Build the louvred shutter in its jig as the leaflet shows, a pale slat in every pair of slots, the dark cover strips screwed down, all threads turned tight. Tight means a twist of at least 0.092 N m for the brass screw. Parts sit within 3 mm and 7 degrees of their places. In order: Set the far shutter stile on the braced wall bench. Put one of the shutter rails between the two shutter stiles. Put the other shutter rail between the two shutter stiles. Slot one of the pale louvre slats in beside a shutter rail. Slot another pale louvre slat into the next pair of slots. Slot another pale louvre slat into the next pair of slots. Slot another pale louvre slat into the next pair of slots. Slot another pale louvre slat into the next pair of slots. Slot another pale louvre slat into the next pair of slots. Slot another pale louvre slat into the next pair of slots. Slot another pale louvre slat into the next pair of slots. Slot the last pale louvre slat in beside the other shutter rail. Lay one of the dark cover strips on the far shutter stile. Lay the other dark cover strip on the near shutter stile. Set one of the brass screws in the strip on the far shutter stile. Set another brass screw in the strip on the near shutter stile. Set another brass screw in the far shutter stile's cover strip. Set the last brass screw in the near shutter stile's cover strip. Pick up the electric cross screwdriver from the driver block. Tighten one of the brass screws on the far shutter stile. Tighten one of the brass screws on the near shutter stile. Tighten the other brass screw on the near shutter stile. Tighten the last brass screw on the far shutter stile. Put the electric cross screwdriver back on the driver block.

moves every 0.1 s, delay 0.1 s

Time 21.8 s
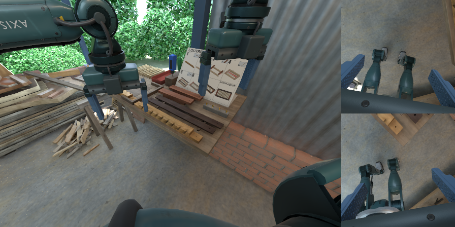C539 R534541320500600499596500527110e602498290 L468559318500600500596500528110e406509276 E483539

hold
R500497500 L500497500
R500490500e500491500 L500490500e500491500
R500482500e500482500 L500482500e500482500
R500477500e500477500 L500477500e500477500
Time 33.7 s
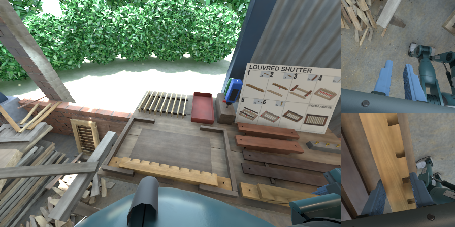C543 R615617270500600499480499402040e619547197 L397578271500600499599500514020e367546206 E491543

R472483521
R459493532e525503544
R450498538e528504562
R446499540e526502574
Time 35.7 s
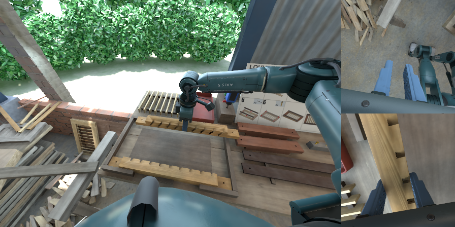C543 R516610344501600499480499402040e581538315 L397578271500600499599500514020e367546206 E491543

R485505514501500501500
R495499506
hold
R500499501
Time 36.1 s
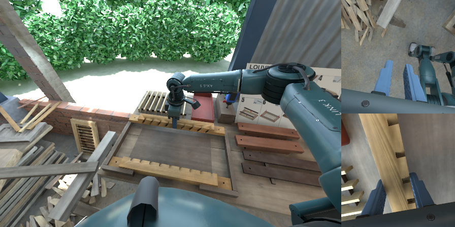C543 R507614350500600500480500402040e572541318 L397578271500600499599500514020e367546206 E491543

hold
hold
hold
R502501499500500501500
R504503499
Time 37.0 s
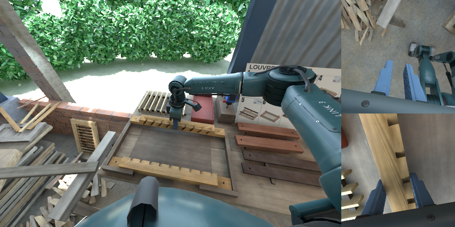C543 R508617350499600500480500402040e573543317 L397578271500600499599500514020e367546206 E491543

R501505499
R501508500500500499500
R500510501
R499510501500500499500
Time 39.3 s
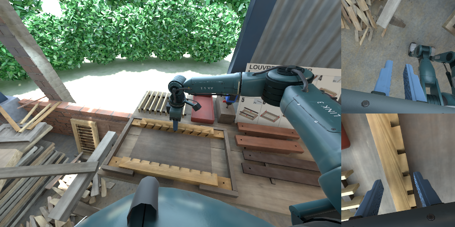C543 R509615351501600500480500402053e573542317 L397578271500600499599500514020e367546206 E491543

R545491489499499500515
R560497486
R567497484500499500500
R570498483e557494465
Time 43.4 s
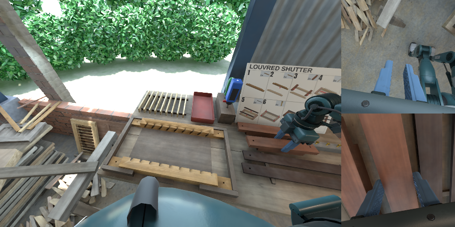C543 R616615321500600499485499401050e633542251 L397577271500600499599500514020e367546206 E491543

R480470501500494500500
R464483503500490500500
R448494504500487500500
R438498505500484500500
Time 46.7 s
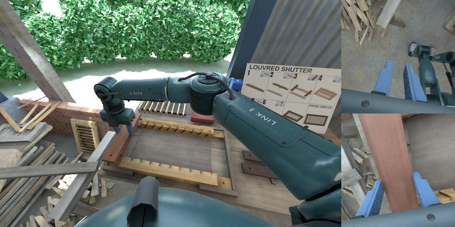C543 R452610333500600499598500480050e523544312 L397578271500600499599500514020e367546206 E491543

R501507501
R500508500
R500508500
R500508500
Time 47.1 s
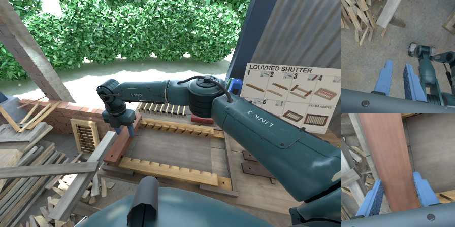C543 R453613334500600496598499480050e522546311 L397578271500600499599500514020e367546206 E491543

R501506501
R501503502
R500504502
R500508499501500500500
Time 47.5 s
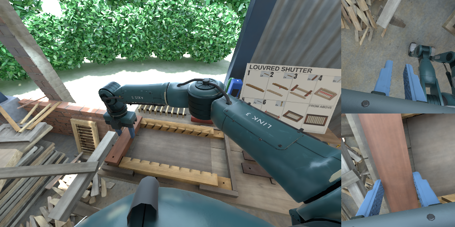C543 R453615334500600496598499480050e522547311 L397578271500600499599500514020e367546206 E491543

R500510499503500500500
R500509499503500500500
R500506500
hold
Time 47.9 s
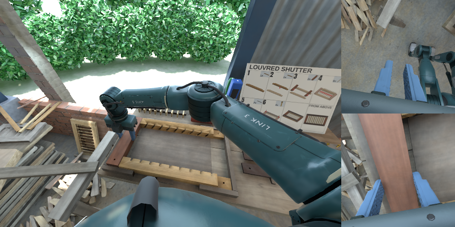C543 R453619334500600500598500480050e522549311 L397578271500600499599500514020e367546206 E491543

hold
hold
R500500500500500500510
hold
hold
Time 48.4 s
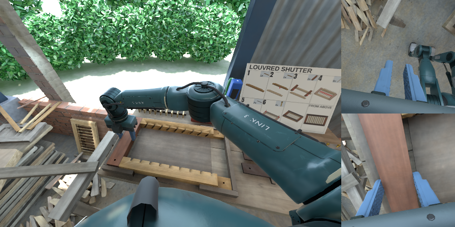C543 R453619334500600500598500480054e522549311 L397578271500600499599500514020e367546206 E491543

hold
R500495500
R500485500
R505476500500501500500
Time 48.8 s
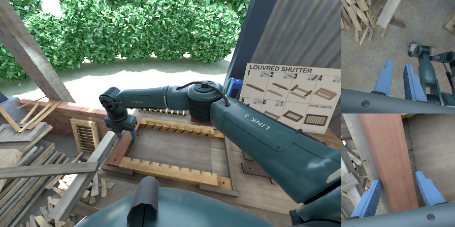C543 R453618334500600500598500480060e522549311 L397578271500600499599500514020e367546206 E491543

R512472500500503500500
R527477501500507500500
R545488501500512500500
R560497502500517500509
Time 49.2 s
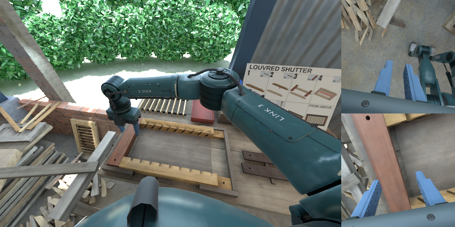C543 R461608334500600500596500474060e529543315 L397578271500600499599500514020e368546206 E491543

R567500501499519500500
R570500501499519499500
R571500501499519499500
R571500502500520499500e565493493
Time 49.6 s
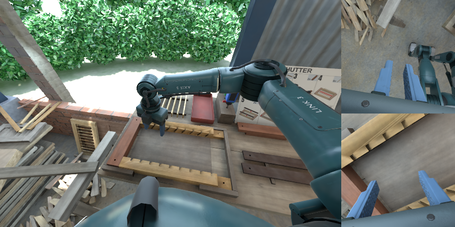C543 R488608334500600500586500449069e556540319 L397578271500600499599500514020e367546206 E491543

R571500502500520499500e564492487
R571500501499520499500
R571500501499519500500
R572500501500519500500
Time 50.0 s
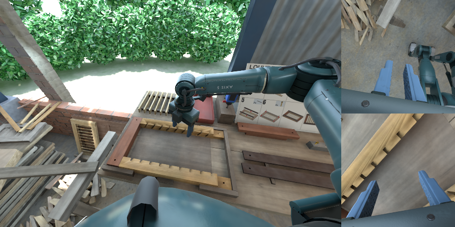C543 R517607334500600500568500427069e583537314 L397578271500600499599500514020e367546206 E491543

R571500501500519499500
R570500501499520499500
R571499502499520499500e546500459
R572499502500520499500e541500457
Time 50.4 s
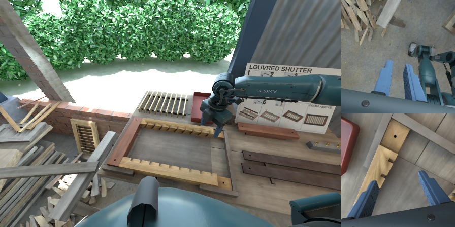C543 R546607334500600499545500411069e607538300 L397578271500600499599500514020e367546206 E491543

R573499504500520499500e535502457
R573499507500520500500e529502458
R573499510500520500500
R571499512500519499500
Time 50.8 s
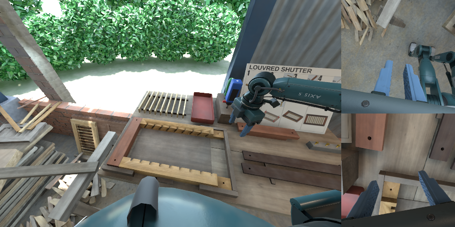C543 R576607336499600500518500402069e622538282 L397578271500600499599500514020e367546206 E491543

R569499513500519499500
R565505513500518500500
R561515512500517500500
R548517510500513499500
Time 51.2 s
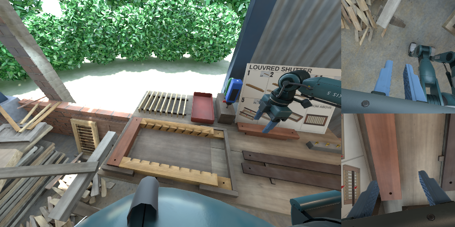C543 R605608341499600499491499400069e627540272 L397578271500600499599500514020e367546206 E491543

R530509506500508499500
R513502504500504499500
hold
R500500501
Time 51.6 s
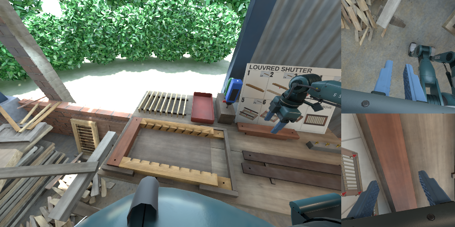C543 R616611343500600499480499402069e628541271 L397578271500600499599500514020e367546206 E491543

hold
hold
R500508500
R500516500
R500520500
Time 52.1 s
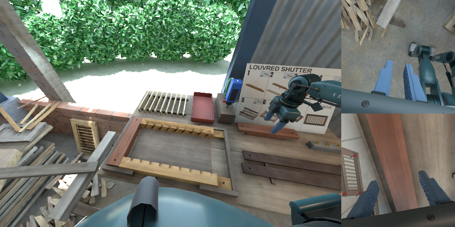C543 R616612343500600499480499402069e627541272 L397578271500600499599500514020e367546206 E491543

R500518501500500500460
R500511500500500500460
R500504500501500500460
R500500500501500500460
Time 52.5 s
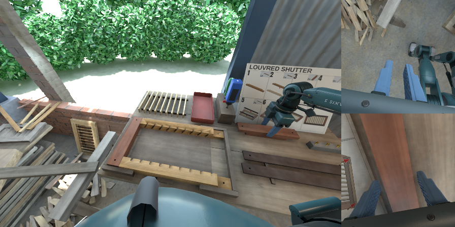C543 R616619343500600499480499402058e627542273 L397578271500600499599500514020e367546206 E491543

R500500500500500500460
R500500500500500500490
R500499500500500500490
R500494500500500500490
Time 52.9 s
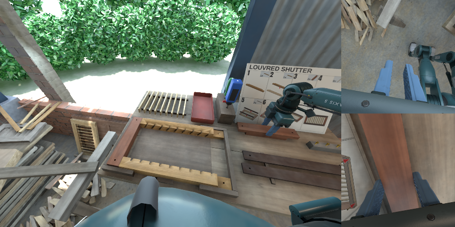C543 R616619343500600499481500402050e627542273 L397578271500600499599500514020e367546206 E491543

R500485500
R499472499500499500500
R496463497500497500500
R488470493500491500500
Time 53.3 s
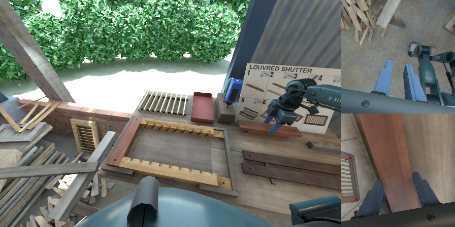C543 R616614343500600499481499402050e627542272 L397578271500600499599500514020e367546206 E491543

R480484487500485500500
R472495482500479500500
R466498479500475500500
R464499477500472500500
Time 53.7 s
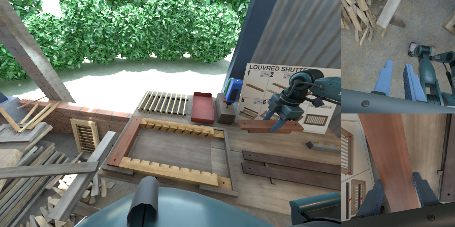C543 R608606338501600500501500400050e629541267 L397578271500600499599500514020e367546206 E491543

R464500477499472500500
R464500477499473500500
R463500477499473500500
R463499477500472501500
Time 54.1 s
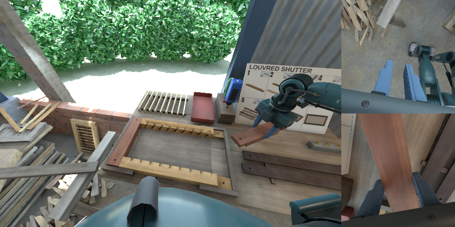C543 R593606329501600500540499408050e630541265 L397578271500600499599500514020e367546206 E491543

R463499477500472501500e498496504 Le499500500
R462500478500472501500
R461499480500472500500
R458500484499471500500
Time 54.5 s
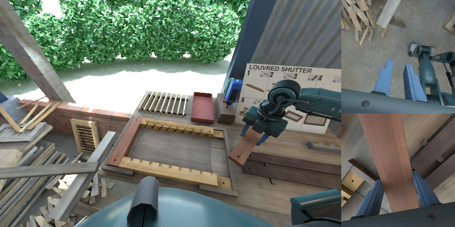C543 R577606320500600500573500431050e629540267 L397578271500600499599500514020e367546206 E491543

R456501489499472500500
R458507493499474500500
R463512495500477500500e482498532
R474509497500484501500e487498522
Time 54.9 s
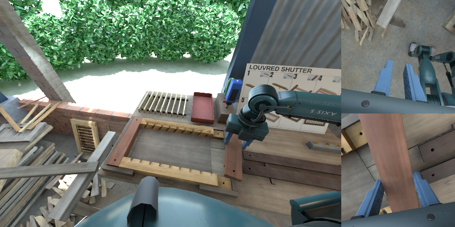C543 R560607314501600499594499465050e624540279 L397578271500600499599500514020e367546206 E491543

R486503498500492501500e491499512
R495500499500497500500
R499500500
hold
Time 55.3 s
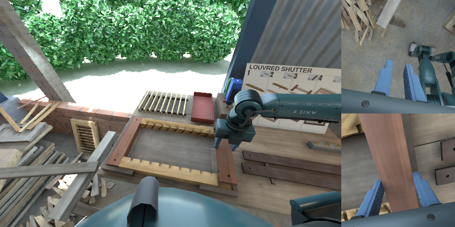C543 R553609314500600499598500480050e620539286 L397578271500600499599500514020e367546206 E491543

hold
hold
R500502498498500501500
R500505497496500501500
R500508497497500501500
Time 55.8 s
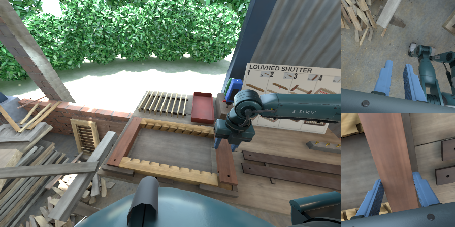C543 R553610313500600498598500481050e620539286 L397577271500600499599500514020e367546206 E491543

R500509499
R500509500
R500508500
R500505501
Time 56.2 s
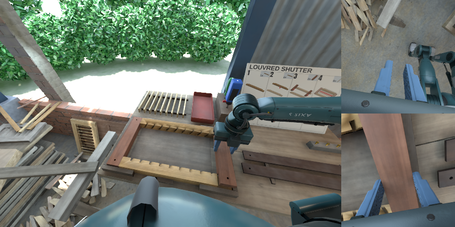C543 R553614313499600496598500481050e619540286 L397577271500600499599500514020e367546206 E491543

R500503502
R500504501
R500508499501500500500
R499510499502500500500
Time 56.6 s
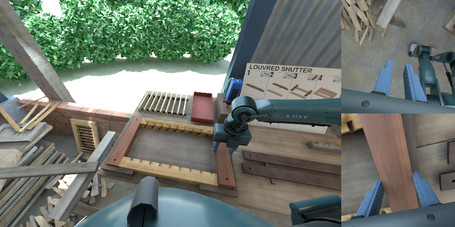C543 R553616313499600496598500481050e619541287 L397577271500600499599500514020e367546206 E491543

R499510500503500499500
R500506500
hold
hold
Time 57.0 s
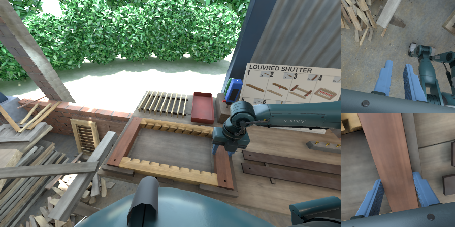C543 R553619313500600499598500481050e619542287 L397578271500600499599500514020e367546206 E491543

R500499500500500500500
hold
hold
hold
R500500500500500500510
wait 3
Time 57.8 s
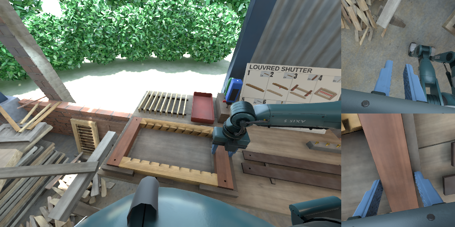C543 R553619313500600499598500480060e619542287 L397577271500600499599500514020e367546206 E491543

R500497500
R500487500
R500478500
R500474500
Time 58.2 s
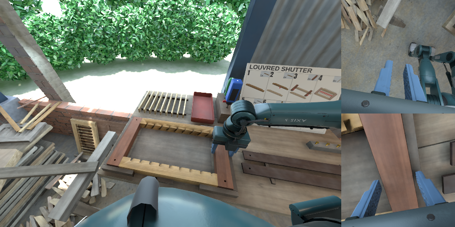C543 R553617313500600499598500480060e619542287 L397578271500600499599500514020e367546206 E491543

R500478500
R500488500
R500496500
hold
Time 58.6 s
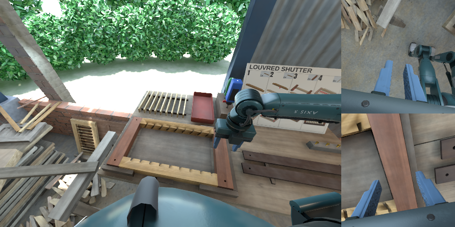C543 R553608313500600499598500480060e620539285 L397578271500600499599500514020e367546206 E491543

hold
B500499497
B502497488
B506494472
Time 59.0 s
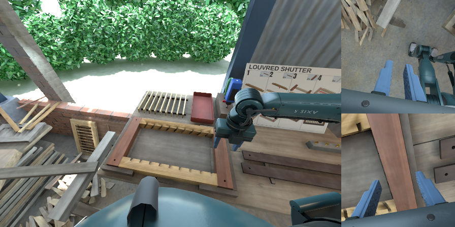C543 R553608313500600499598500480060e620539286 L397578271500600499599500514020e367546206 E491543

B509491455
B512488442
B513486433
B514484428
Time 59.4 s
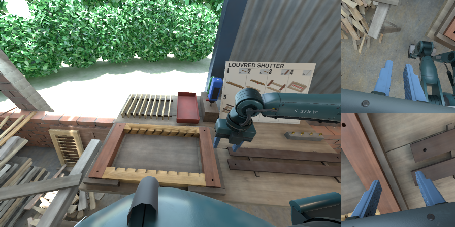C543 R553608313500600499598500480060e618539287 L397578271500600499599500514020e367546202 E491543

B513484428
B512485433
B511488442
B509491455
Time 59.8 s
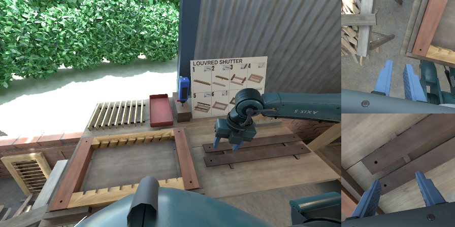C543 R553608313500600499598500480060e620539285 L396577271500600499599500514020e367546206 E491543

B506494471
B502497487
hold
hold
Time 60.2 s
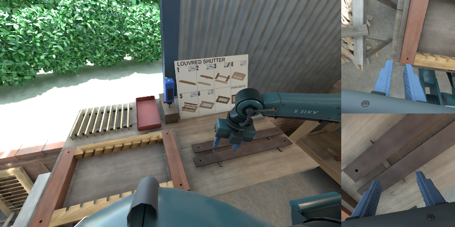C543 R552608313500600499598500481060e620539285 L396577271500600499599500514020e367546206 E491543

hold
hold
hold
hold
R502500501500502500500 L499502504
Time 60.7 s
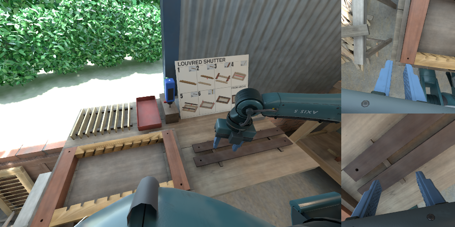C543 R553608313500600499598500480060e620539285 L397577271500600499599500514020e367546206 E491543

R504499503500505500500 L498505511
R510498507500511500500 L496512526500499500500
R516496511500518500500 L493518542
R521496514500523500500 L491524554500498500500
